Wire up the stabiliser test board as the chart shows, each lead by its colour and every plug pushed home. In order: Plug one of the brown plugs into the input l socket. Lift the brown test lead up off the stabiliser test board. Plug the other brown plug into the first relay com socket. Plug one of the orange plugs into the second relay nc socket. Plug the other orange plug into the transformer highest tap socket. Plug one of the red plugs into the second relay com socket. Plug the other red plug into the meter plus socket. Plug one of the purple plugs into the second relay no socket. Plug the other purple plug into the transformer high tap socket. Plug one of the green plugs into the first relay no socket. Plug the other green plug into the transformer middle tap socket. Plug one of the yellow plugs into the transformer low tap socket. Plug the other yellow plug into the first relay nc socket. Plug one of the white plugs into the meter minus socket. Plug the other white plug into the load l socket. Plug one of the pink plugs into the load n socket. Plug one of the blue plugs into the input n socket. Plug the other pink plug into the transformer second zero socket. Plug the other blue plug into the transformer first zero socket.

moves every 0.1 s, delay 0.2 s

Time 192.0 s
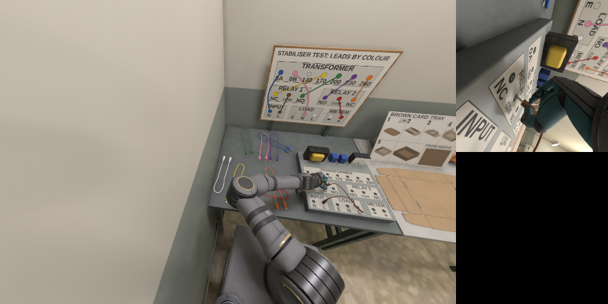C550 R626673344577557472535500594002t515527591i515547592m505537553e513617307

R500503500
R497503501e496505497
R495503502e496505496
R495503502
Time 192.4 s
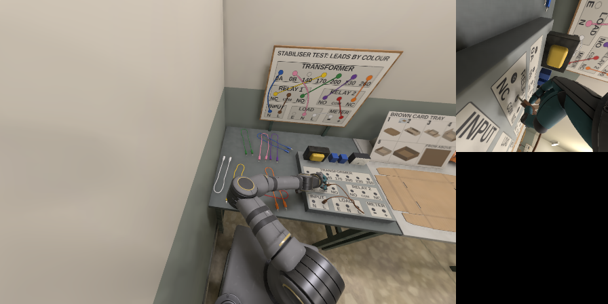C550 R626674344577557471535500594002t515527591i515547592m505537553e513618308

R498502501
hold
hold
R500498500
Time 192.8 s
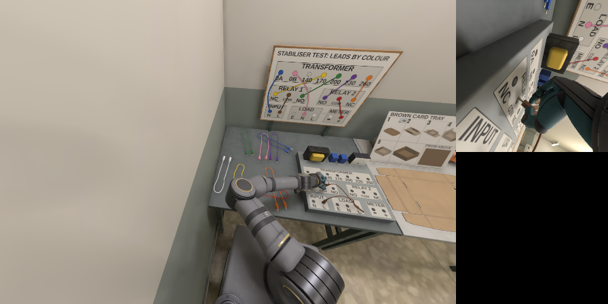C550 R625674344577557472535500594002t514527591i515547592m505537553e512619307

R500495500
R502493499
R504494498
hold
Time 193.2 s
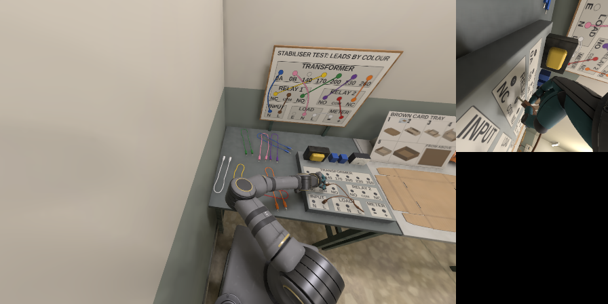C550 R625673344577557472535500594002t514527591i515547592m505537553e512619307

R503499499
hold
hold
hold
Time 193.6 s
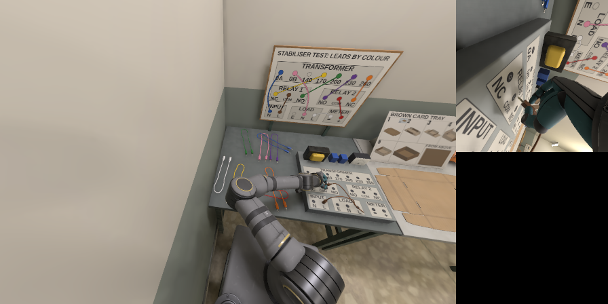C550 R626672344577557472535500594002t514527591i515547592m505537553e512618307

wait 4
R503501500
R505501500
R504502500
R502503500
R501504500
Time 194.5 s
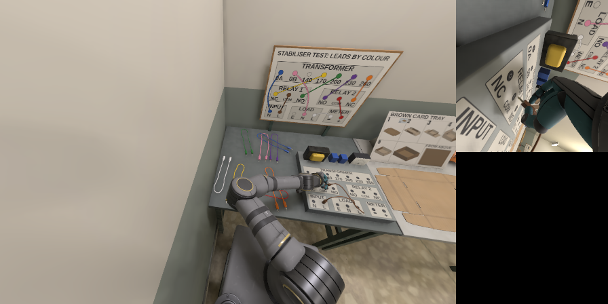C550 R627672344577557472535500594002t514527591i515547592m505537553e513619307

R501504500
R502504500
R502503500
R501503500
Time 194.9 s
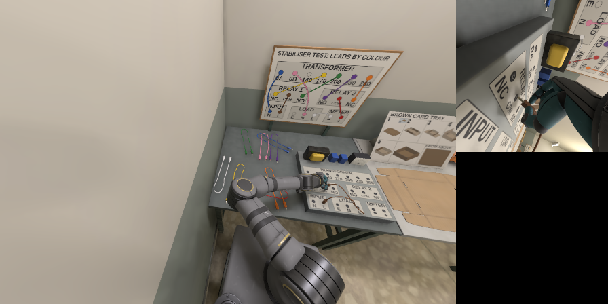C550 R627674344577557472535500594002t514527591i515547592m505537553e513620307

R500503500
R498503500
R496501501
R495501501
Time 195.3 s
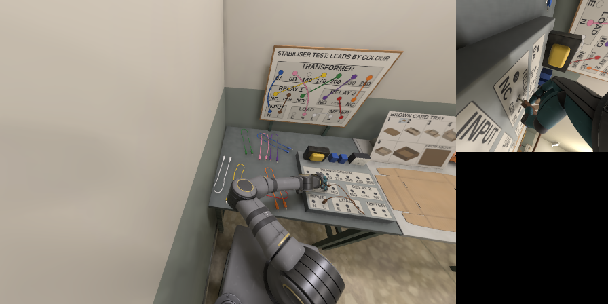C550 R627675344577557472535500594002t514527591i515547592m505537553e513621307

R495502501
R497502501499500501500
hold
hold
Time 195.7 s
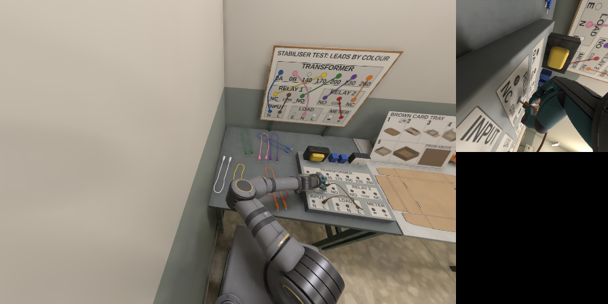C550 R625675344577557472535500594002t514527591i515547592m505537553e512621307

hold
hold
hold
hold
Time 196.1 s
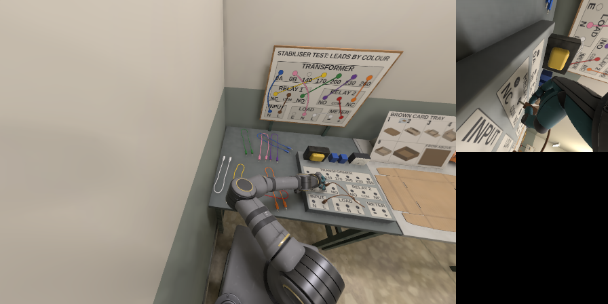C550 R625675344577558471535501594002t514527591i515547592m505537553e512619307

hold
R499501500
R497501500
R496502501
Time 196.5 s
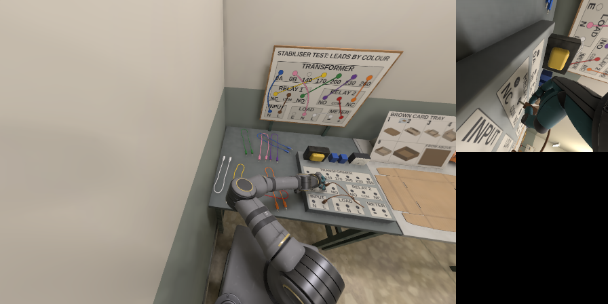C550 R625675344577558471535501594002t514527591i515547592m505537553e512619307

R496503501
R497503501
R499503500
R500503500
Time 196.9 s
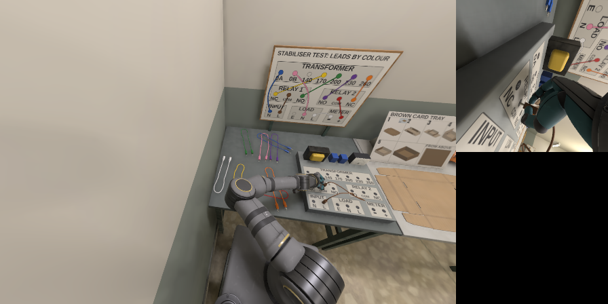C550 R623675344577558471535501594002t515527591i515547592m505537553e512619306

hold
hold
hold
hold
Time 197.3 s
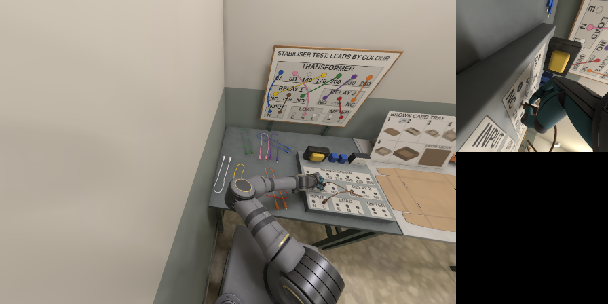C550 R623676345577558471535501594002t515527591i515547592m505537553e511619306

R501503500
R501504500
hold
hold
